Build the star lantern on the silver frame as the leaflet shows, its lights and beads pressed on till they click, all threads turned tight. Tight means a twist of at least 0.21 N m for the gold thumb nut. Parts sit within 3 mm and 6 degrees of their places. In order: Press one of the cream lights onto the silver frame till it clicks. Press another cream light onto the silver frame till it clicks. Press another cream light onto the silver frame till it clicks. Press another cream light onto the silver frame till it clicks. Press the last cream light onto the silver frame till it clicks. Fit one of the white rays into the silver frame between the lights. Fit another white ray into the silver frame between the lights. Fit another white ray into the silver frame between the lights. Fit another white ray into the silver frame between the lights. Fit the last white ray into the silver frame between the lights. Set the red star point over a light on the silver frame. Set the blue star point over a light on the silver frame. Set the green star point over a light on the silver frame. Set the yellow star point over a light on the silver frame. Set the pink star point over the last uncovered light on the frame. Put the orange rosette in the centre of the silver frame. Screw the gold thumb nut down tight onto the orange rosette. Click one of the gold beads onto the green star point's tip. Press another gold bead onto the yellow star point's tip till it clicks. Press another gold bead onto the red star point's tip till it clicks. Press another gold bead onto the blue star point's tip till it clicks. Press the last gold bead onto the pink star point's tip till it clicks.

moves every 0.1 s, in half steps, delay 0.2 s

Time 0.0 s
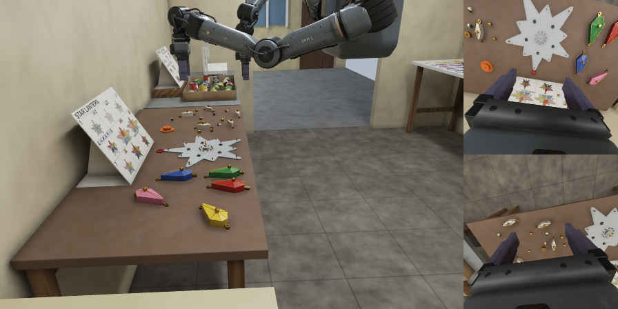C523 R513575670500600500502500400094e561456702 L452556582500600500502500400094e531531549

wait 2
L496504496500500502500
L489510491500502506500
L483514485501504510500
L475518479499506516500
L471524474497508520500
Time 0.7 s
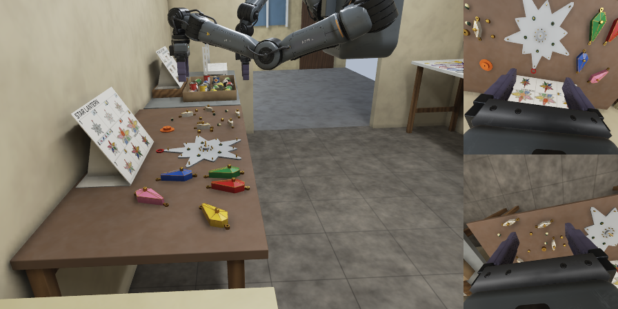C523 R513575670500600500502500400094e561456702 L450558580496600500501500400094e531534547

L468530470497510522500
L466532466495514526500
L466534464494518530500
L468538466492522534500
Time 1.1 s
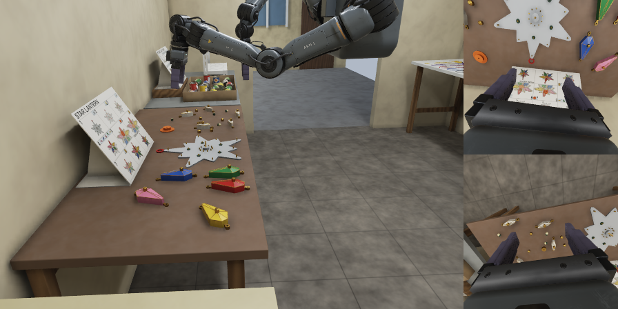C523 R513575670500600500502500400094e561456702 L443564573478598499493497400094e533542541

L472538469488528537500
L481540475484532537500e539566448
L491542480482536539500
L503544478480538539500
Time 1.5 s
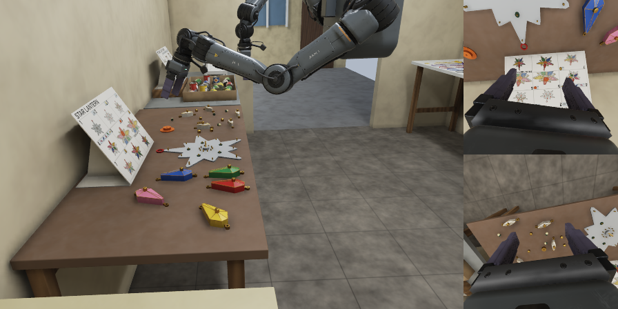C523 R513575670500600500502500400094e561456702 L437571567455589497477486404094e537551533

L508540460482532535500
L509538437484524529500
L506534418485516523500
L507530401487512521500e549520407
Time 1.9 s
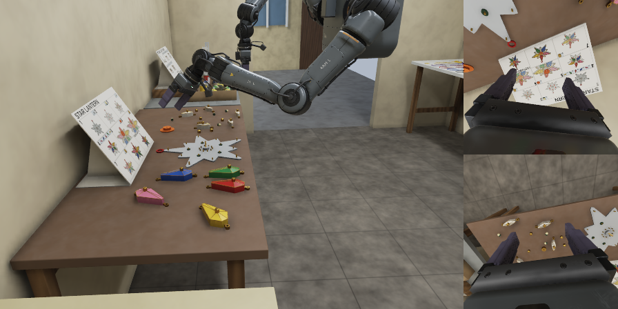C523 R513575670500600500502500400094e561456702 L437581560432574500461464415094e548565517

L510526393489512517500e549510401
L518524389489512513500e551500399
L524518389487510513500e551492401
L530514392486512509500e553482401
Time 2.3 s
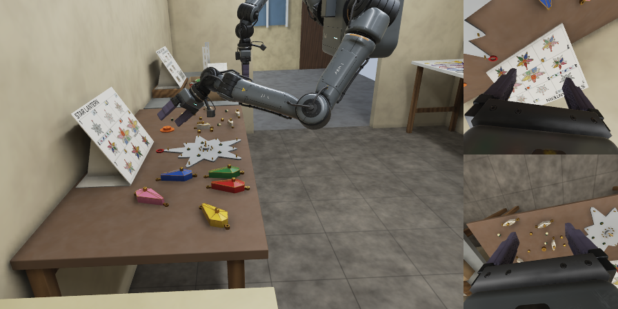C523 R513575670500600500502500400094e561456702 L440587538422563501459450424094e558570496

L539512398488514505500e553472403
L545510403488516503500e555462405
L551508413486518501500e555454409
L558506423486520497500e553446415
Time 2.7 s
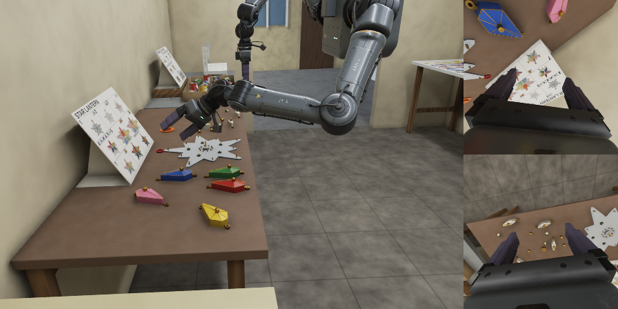C523 R513575670500600500502500400094e561456702 L449590511419558503454439436094e573564469

L564506430488522493500e552440421
L571504436487522491500e550432427
L575504444487522487500e546424433
L579504450489522483500e541420442
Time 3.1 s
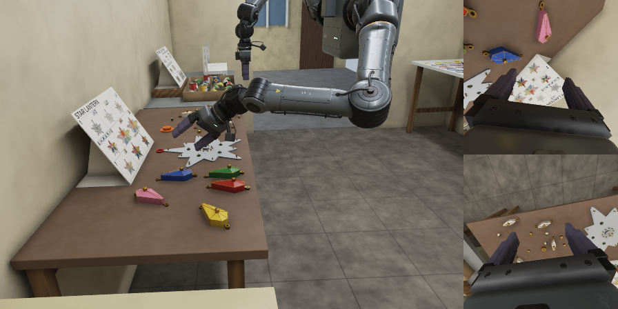C523 R513575670500600500502500400094e561456702 L463592496422562510442435451094e585550451

L584506455489522481500e537416448
L586504459489522477500
L588502461489520475500
L588502465489518473500
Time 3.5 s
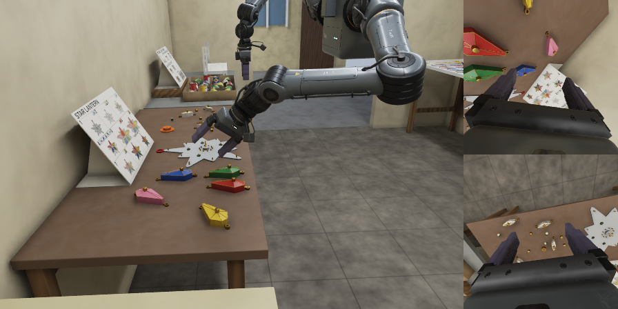C523 R513575670500600500502500400094e561456702 L480592487433572515428440466094e592536441

L588500467488516473500
L588498469489514473500
L587496471488512471500
L585494471490510470500
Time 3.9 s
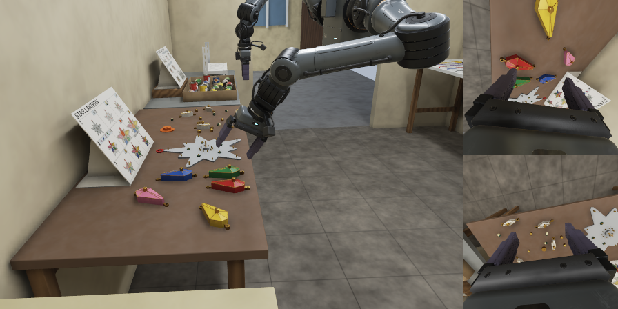C523 R513575670500600500502500400094e561456702 L500592479451586516413454481094e597516434

L581492472490510470500
L575490474488508473500e498440502
L567488478489506475500e498442502
L563488481491504476500e494450506
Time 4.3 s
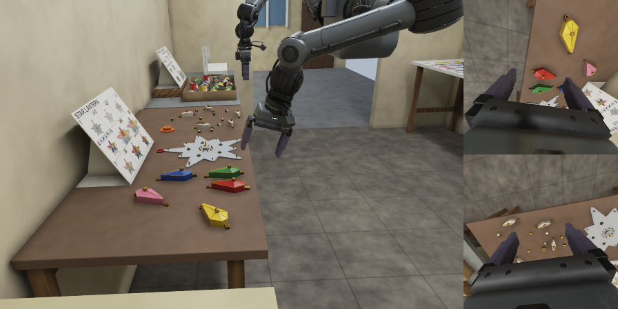C523 R513575670500600500502500400094e561456702 L519591473472595512404473491094e599499433

L557486481491504478500e496454506
L551486481493502480500e494460508
L541488486493502484500e498466506
L535490488493502486500e494474506
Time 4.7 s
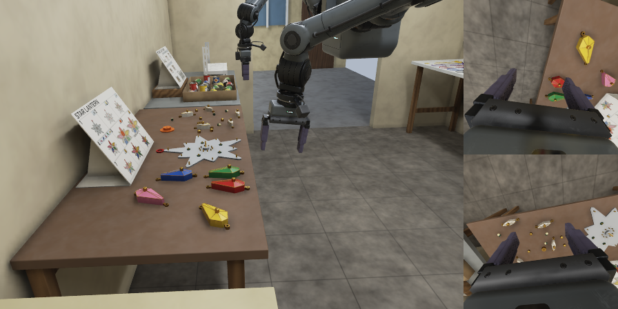C523 R513575670500600500502500400094e561456702 L533587468491600504400491496094e598484435

L528492490495502488500e496478504
L518492493498500492500e496484504
L512496495498500496500
hold
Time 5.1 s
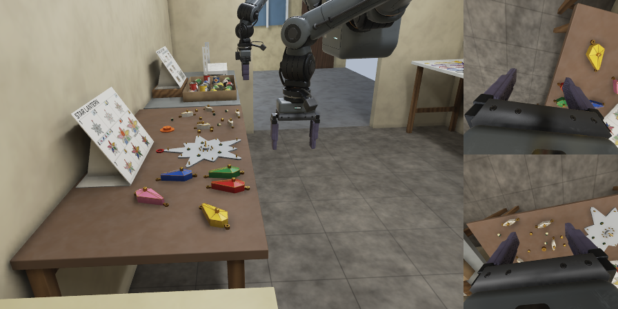C523 R513575670500600500502500400094e561456702 L539586466499600501400499498094e597479436

hold
hold
R500496500 L500496500
R500484500e500486500 L500484500e498486500
R500470500e500470500 L498470500e498470500
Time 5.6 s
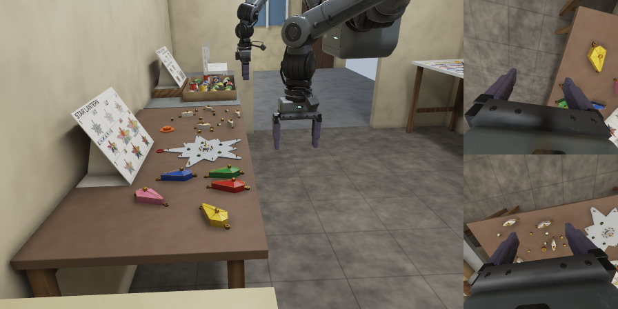C523 R513574670500600500502500400094e561456702 L540585465500600500400500498094e597478436

R498462500e500462500 L498462500e498462500
R500466500e498464500 L500466500e500466500
R500478500e498474500 L502478500e500478498
Le500492500
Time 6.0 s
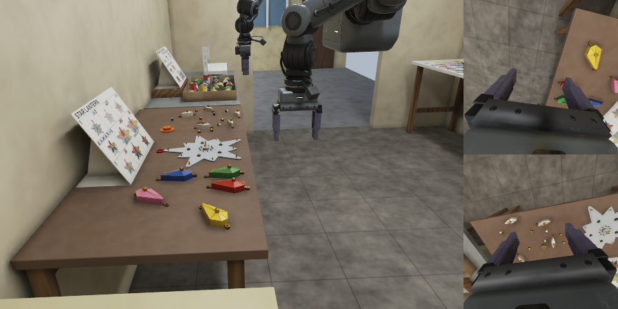C523 R513567670500600500502500400094e561449702 L540577465500600500400500498094e597470436

hold
L500498500
R500498500
hold
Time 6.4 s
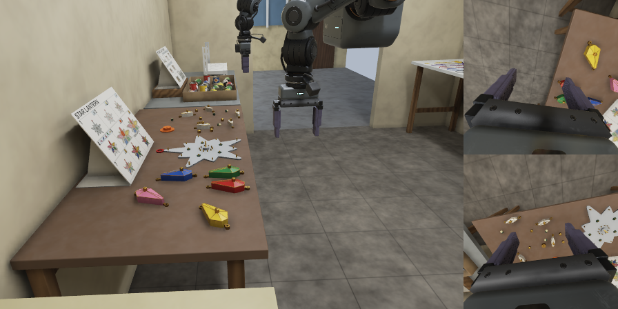C523 R513566670500600500502500400094e561448702 L540576465500600500400500498094e597469436

B500499503
B501494511
B501486524
B502478537
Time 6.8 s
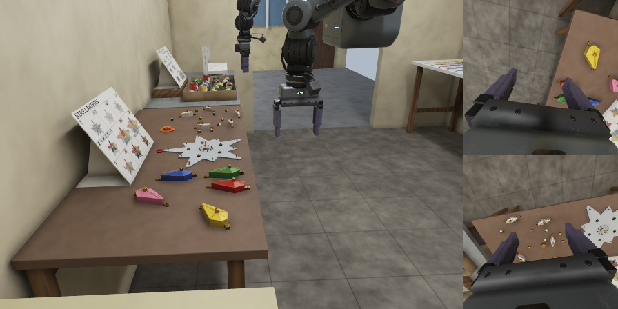C523 R513566669500600500503500400094e561448702 L541576465500600500400500497094e597469437

B503472548
B504467558
B505463565
B505461570
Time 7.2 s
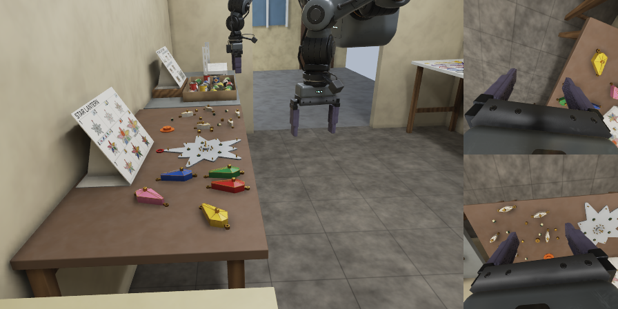C523 R501566666500600500516500401094e547448704 L554576467500600500401500484094e611469445

B506460572
L500500500 B506460572
B505460570
B505463564
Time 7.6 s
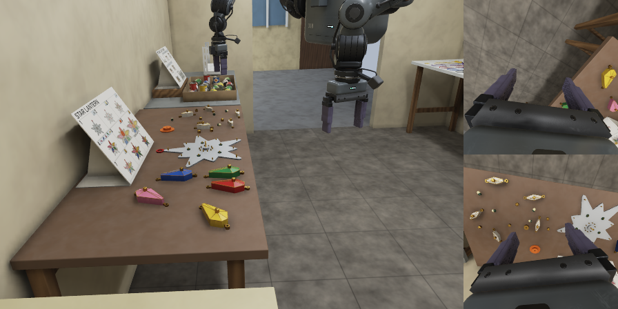C523 R481566657500600500537500407094e518448704 L577576475500600500407500463094e637469464

B504468557
B503474548
B502480536
B502487523
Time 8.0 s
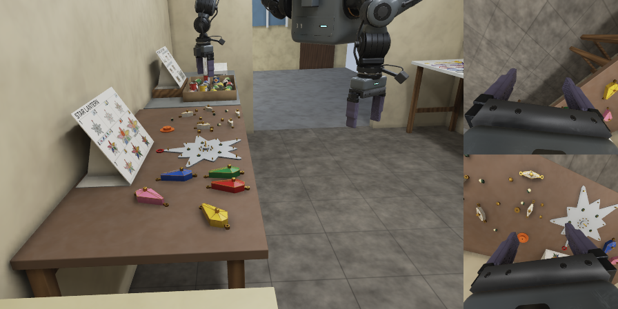C523 R464566645500600500555500417094e488448698 L596576487500600500417500445094e659469492

B501494511
hold
hold
hold
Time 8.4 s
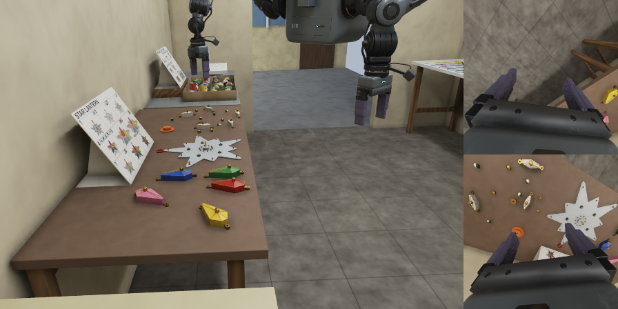C523 R461566642500600500559500419094e482448695 L599576490500600500419500441094e662469498

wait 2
E494499
E473495
E443490
E417485
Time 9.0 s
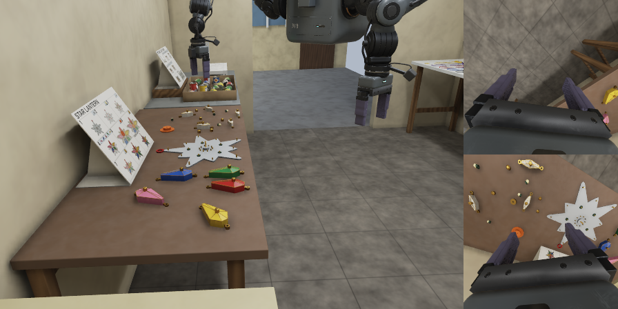C523 R461566642500600500559500419094e482448696 L599576489500600500419500441094e662469498

E408483
E422486
hold
hold
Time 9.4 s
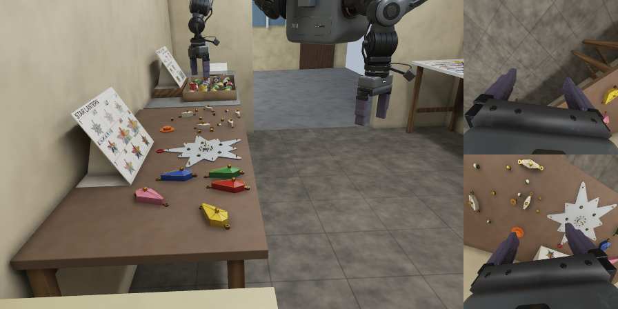C523 R461566642500600500559500419094e482448696 L599576489500600500419500441094e662469498

hold
hold
hold
hold
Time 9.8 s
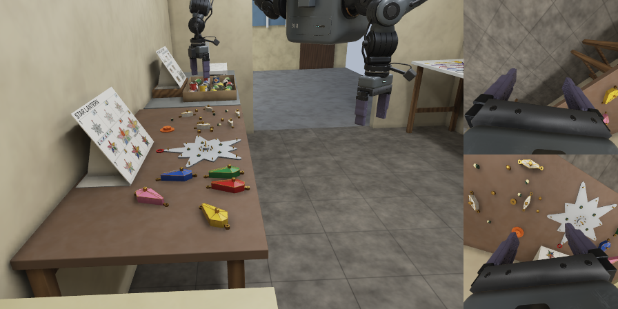C523 R461566642500600500559500419094e482448696 L599576489500600500419500441094e662469498

hold
R505510516500502500460
R511520537500502502460
R519536564498504504460
R525550588498506504500
R530558603498506504460e533542591
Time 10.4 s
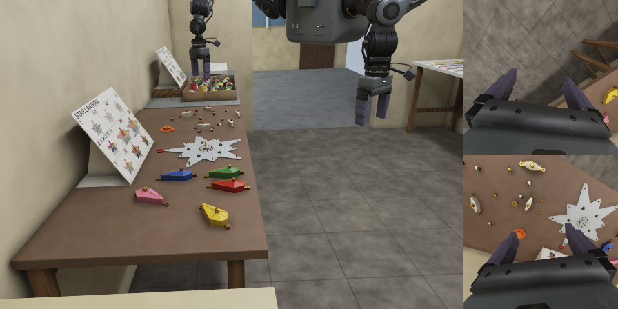C523 R462568646500600500558500419094e483449699 L599576489500600500419500441094e662469498

R531560607498508504460e542532582
R533562607498508504470e543516564
R533562607498508504500e537500541
R533562609498508504500e528494524
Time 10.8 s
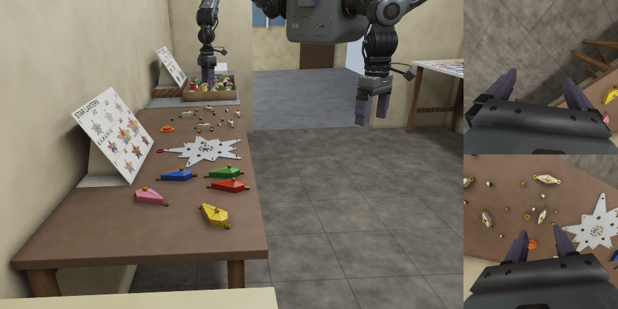C523 R468580668497600498554500416044e490458718 L599576490500600500419500441094e662469498

R533562611500508504500e519496516
R533560611500508504500
R533560609498508504500
R533562609498508506500
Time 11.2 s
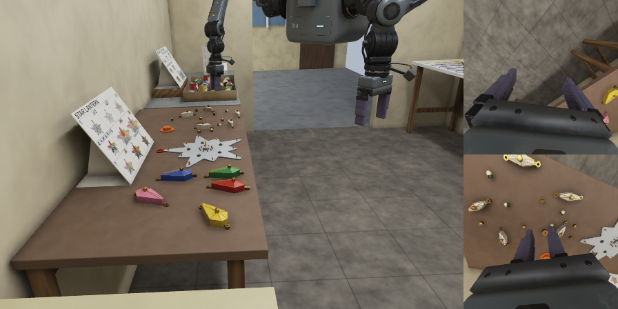C523 R475594691494600496549500413028e496458725 L599576490500600500419500441094e662469498

R533566609498508506500
R532578605498506504500
R528586597500506504500
R522574572500506504500
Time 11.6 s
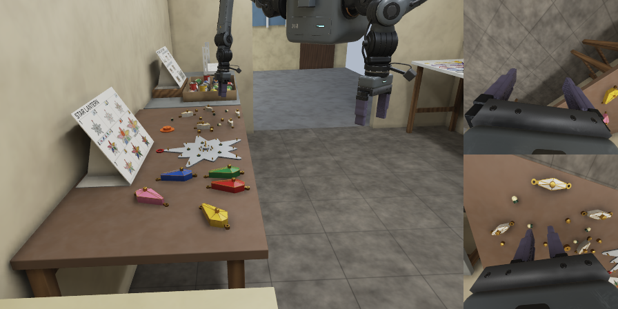C523 R483611719489599494543500410028e497468731 L599576490500600500419500441094e662469498

R514552545
R506526521
hold
hold
